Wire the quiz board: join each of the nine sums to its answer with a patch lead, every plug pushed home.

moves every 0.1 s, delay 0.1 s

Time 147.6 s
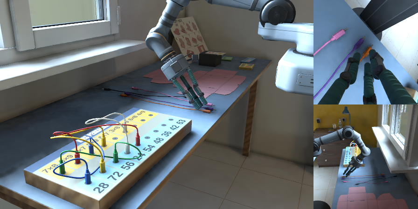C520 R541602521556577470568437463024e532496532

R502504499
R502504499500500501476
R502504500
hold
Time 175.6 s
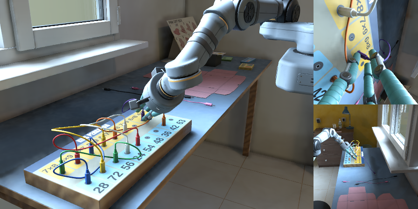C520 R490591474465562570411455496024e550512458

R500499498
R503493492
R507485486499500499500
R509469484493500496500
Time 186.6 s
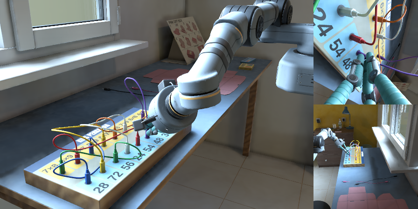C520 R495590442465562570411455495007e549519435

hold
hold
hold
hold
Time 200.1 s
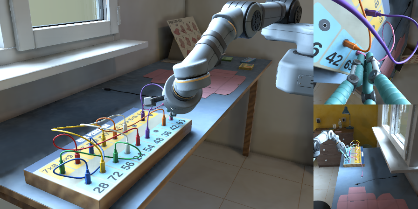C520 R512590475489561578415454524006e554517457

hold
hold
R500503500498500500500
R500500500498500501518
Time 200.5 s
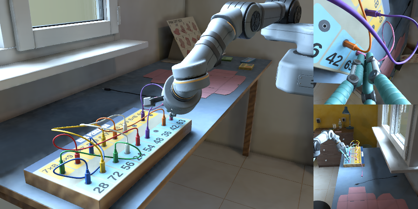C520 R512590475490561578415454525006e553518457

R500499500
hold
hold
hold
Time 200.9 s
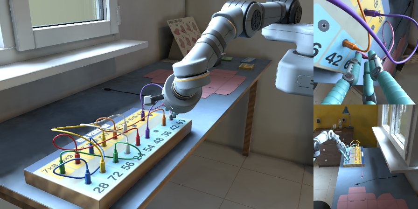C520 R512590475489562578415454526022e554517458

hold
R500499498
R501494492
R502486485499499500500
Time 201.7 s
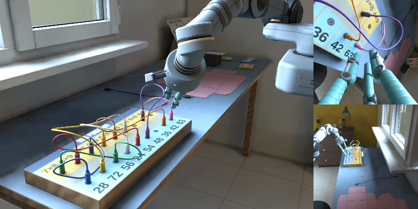C520 R513574467490574566413461530024e557505459

R496468515479484483500e508462544
R494486523485479481500e499477537
R493501528491474479500
R492508530494469477500
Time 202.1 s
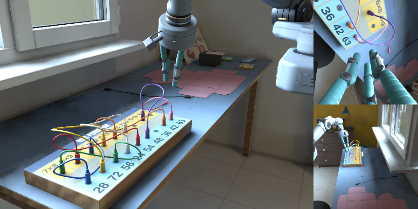C520 R511563474498591542401493511024e560487477

R493512529495466477500
R493513529495466477500
R493513528496466477500
R493514527495466477500
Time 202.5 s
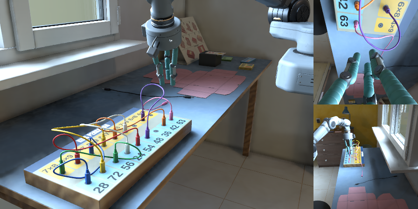C520 R508568487511592537411526461024e552485486

R492515527495466477500
R493515528495466478500e478511508
R494515527495466478500
R494514527495466478500
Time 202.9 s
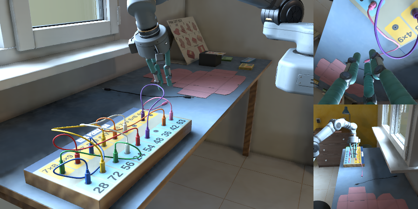C520 R505574499523589539455545423024e541488490

R494515526495466477500
R494516527496466477500
R494518529496466478500
R495520531495467479500
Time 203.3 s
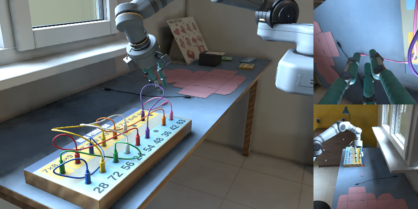C520 R502581511531583547515545412024e531493490

R497523534496473483500
R498524534498481488500
R500521526499490494500
R501515516e502511510
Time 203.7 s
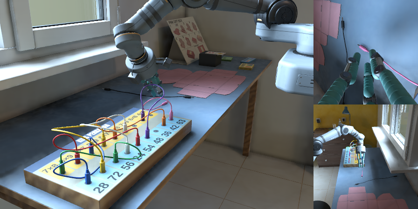C520 R501591526532577555554532422024e526500494

R502507507e503507506
R501502502
R500500499500500500500
hold
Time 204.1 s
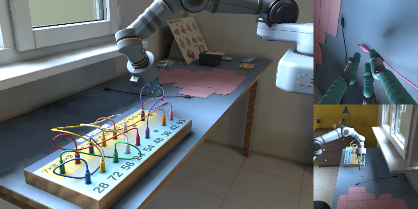C520 R501594528531578555555532423024e526504496

hold
R503508506500502500500
R505517512499505500500
R506520514499505500500
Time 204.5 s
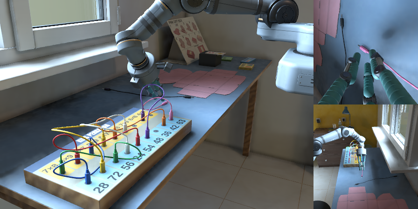C520 R502597530533577554554532422024e526504497

R506517512500503501500
R505511508500502501500
R504506504
R501504502
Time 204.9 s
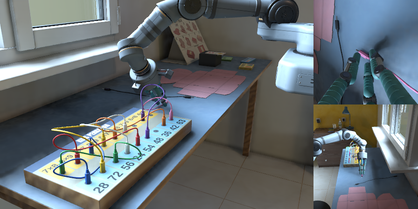C520 R504603534535578552549531419024e525509501

R501504501500499500476
R501503501
R500503502
hold
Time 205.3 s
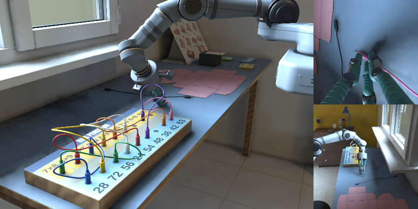C520 R505604535535578552550531419012e525510501

hold
hold
R500491498
R498480494500501501500
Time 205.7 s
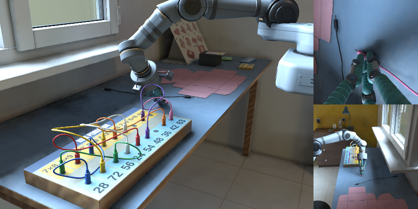C520 R505604535535578552550531419008e525510502

R495465484500506507500
R493456474499511513500
R492457468498516521500e526463497
R491464465498522528500
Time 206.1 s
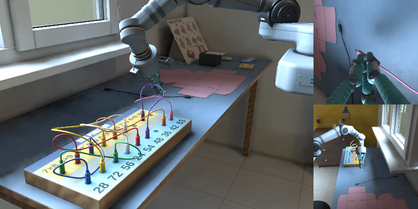C520 R502588527528583547536537414007e530498500

R490471463498525531500
R490477463497524531500
R489481461497524532500
R489483461497524532500
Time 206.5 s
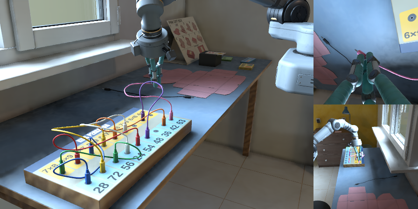C520 R498576511502592539485539409007e546485498

R489484461498524531500
R489485461498523530500
R488486461498523531500
R489486460497524532500
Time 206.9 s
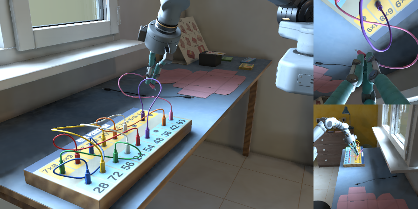C520 R493569493473588540440517422007e561482491

R488488458497524532500
R487492457498524531500
R486505457499521528500
R487520460499516523500
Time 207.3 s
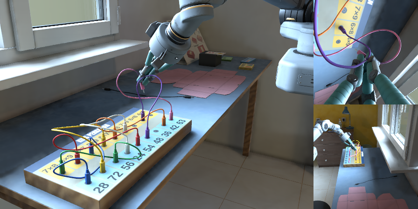C520 R488565475452572550417480448007e567490476

R491536472499510515500
R495544484499505508500
R498536494
R499523499
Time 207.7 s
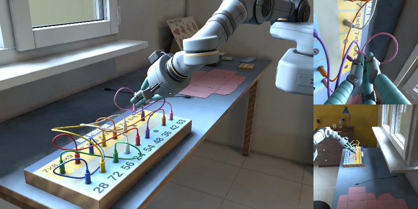C520 R485580464446563557416464460007e562509463

R500511501
R500504501
hold
hold
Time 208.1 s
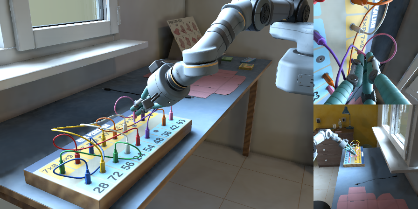C520 R485585464446563556416463460007e561513463

R505501500
R510502500
R511501500
R509500501
R504500501500501500500
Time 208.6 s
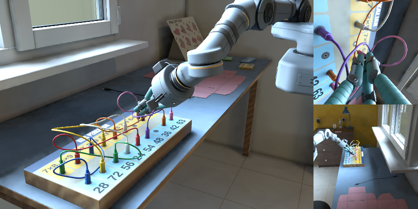C520 R489585464446563556416463460007e564513463

R500500500
R494500500
R491501500
R490501500
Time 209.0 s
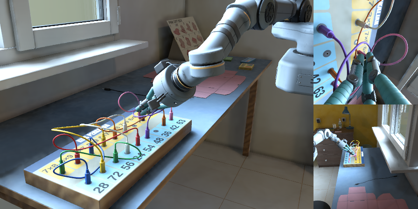C520 R489585464447563556416463461007e563513463

R492500499
hold
R499500500
hold
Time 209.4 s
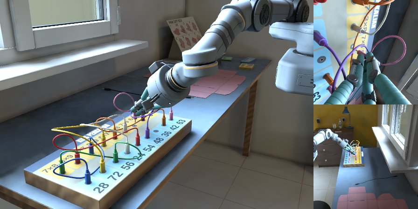C520 R485585464447563556416464461007e561514462

hold
R499501496
R499503493
R499504495
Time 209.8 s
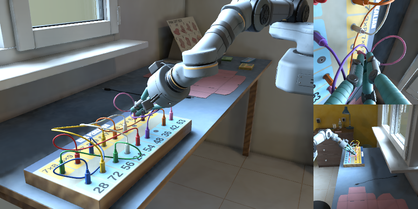C520 R485585464446563556416463461007e561514462

R499504500
R499503503
R499503504
R500505502
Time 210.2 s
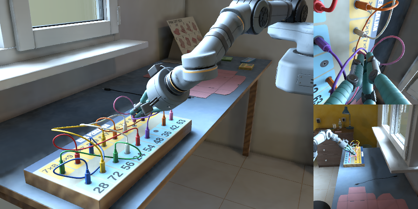C520 R485587463446563556416463461007e560515461

R501506500
hold
R500503500500500499500
hold
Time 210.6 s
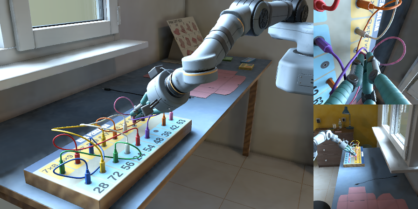C520 R485588463446562556416463461007e560516462

hold
R500506500
R500510500500500499500
R500512501
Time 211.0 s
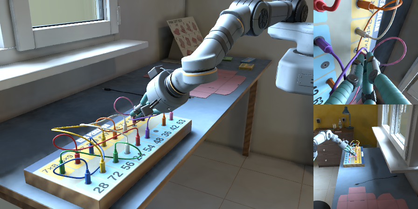C520 R485589463446563557416463460007e560517461

R500513501500500498500
R500515502
R500515502499501497500
hold
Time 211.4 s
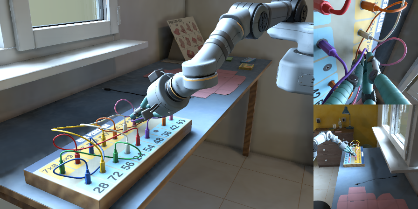C520 R485591463446562557416464460007e559519460

hold
R501505502498500498500
R500500501498500499517
R500499501
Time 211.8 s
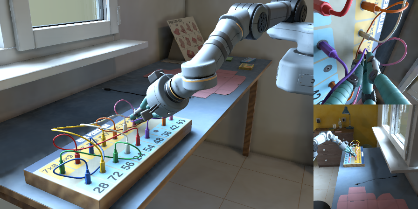C520 R485591463446562557416464460007e559518461

hold
R500499500500500500500
hold
hold
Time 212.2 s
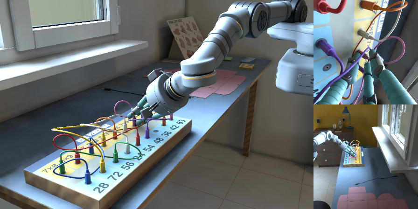C520 R485590463447563557415464461024e559518461

R501500498
R505495494
R509487490499500499500
R513472487495500496500
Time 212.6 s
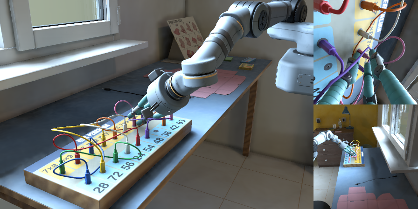C520 R486590462447563557416464461024e560517461

R514457488490500491500
R511445494483500483500
R507441503479499477500
R506446514483497479500
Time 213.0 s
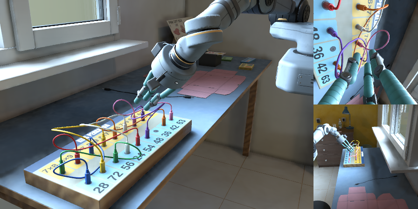C520 R491572457456577546411470465024e562499465

R508456522488495484500
R512474534492494486500
R513492547493492485500
R513506557493490483500e498491543
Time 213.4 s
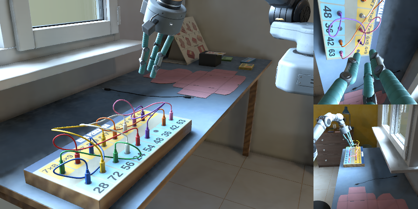C520 R495553467476593527408487463024e560479481

R514514561492489481500e492498544
R516519560491488480500e485501543
R515521558491488481500e481507540
R514523558491488481500
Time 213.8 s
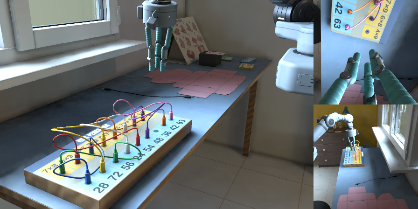C520 R500558492499599513415506448024e557477500

R514524559491488481500
R514525557491488481500
R513525558492488481500
R513524557492488482500
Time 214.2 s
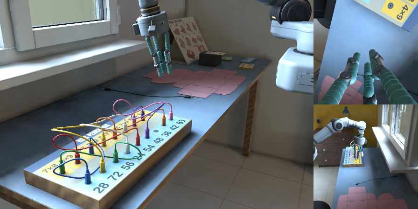C520 R506568518526596502429520432024e545484516

R514525556493488483500e468539527
R516526554494490486500e475544526
R517527553496493488500
R518528548498495492500
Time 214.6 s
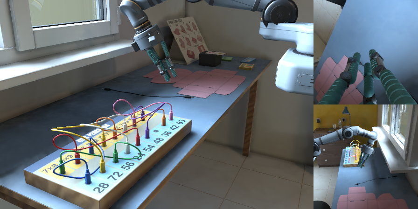C520 R512579542550587497448527419024e531500529

R519529540499496495500
R516523528
R511516515
R505509506
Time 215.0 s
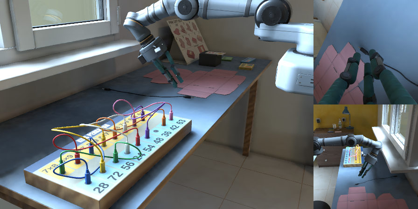C520 R520591558558582496455528415024e528513537

hold
hold
hold
R500500501
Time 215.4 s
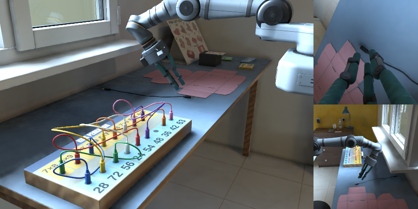C520 R521593560557582498455529415024e530513538

hold
R502504501
R507512501
R511519502
R512520502
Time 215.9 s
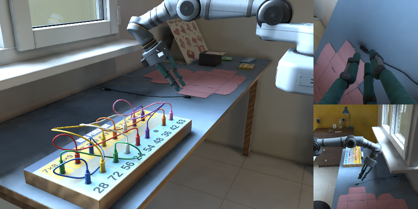C520 R523596560557582498455529415024e530514539

R510516501
R507510500
R504506500499499500500e505504502
R503504500
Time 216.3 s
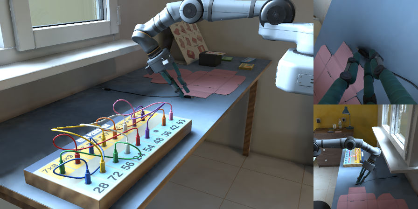C520 R527603561557582498455529415024e533516540

R502504500500500500476
hold
hold
hold
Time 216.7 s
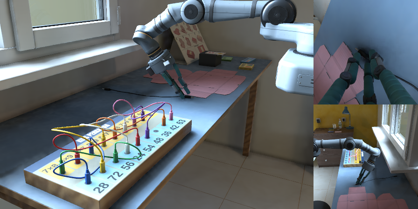C520 R528604561557582498456528415024e534517541

R502504500
hold
hold
R502503502
hold
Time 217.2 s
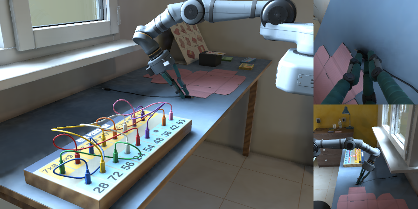C520 R528604560557582497455528415012e534517541

hold
hold
hold
R500492498
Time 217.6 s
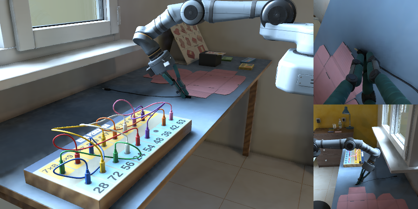C520 R528604561557582498456529415008e534517541

R498482494499499501500
R493467486494496503500
R490458477488493505500
R486459470480488509500
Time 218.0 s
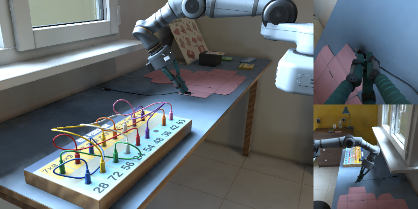C520 R527597558556583497458525413008e535509540

R485466466473485513500
R484473465469485517500e516478509
R483478465469487520500e519486513
R482482462470488523500
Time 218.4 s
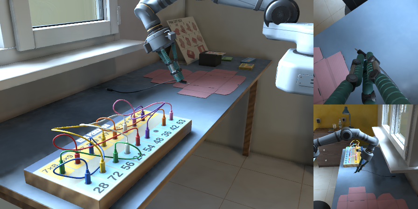C520 R520581544542587476476485404008e540495540

R481484460472490527500
R481486459476492531500
R481486459480493534500
R482486459485493536500
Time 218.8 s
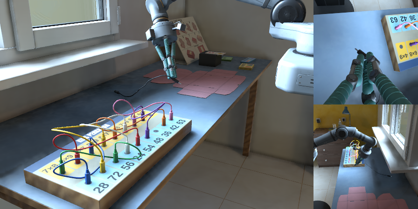C520 R512574526515583446506445417008e551489544

R481486459489493538500
R481488459492493538500e535496489
R481492459496492538500
R480504459498492533500
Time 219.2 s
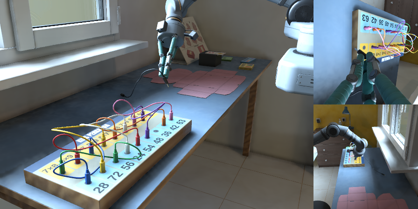C520 R505568509480570432546445430007e566483541

R481517461500493526500
R485532471500496516500
R491540484500498508500
R495534493
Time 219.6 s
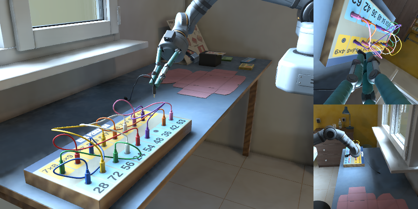C520 R498574493462558428570467436007e568491535

R498523498
R500512500
hold
hold
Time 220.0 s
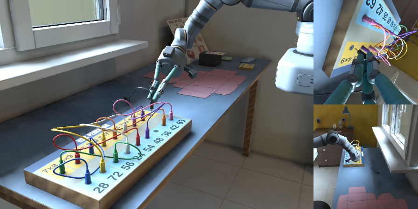C520 R496585491461557428571468437007e565500534

hold
hold
R499502501501500501500
R499504502502500501500
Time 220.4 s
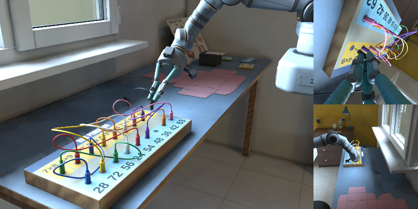C520 R496585491461557428571468437007e565500534

R498505501
R497504500
R497503499
R498503499
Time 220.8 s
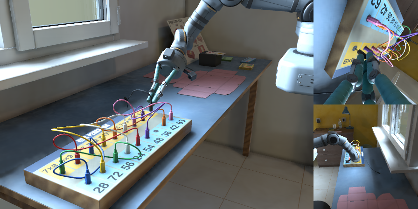C520 R496587491461558429571470436007e564501534

R500505499
R500507499
R500508499501500499500
R500504499
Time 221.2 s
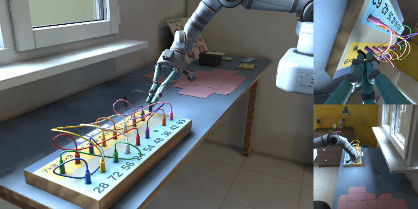C520 R495588491461558429571470436007e564502534

hold
hold
hold
R500505500
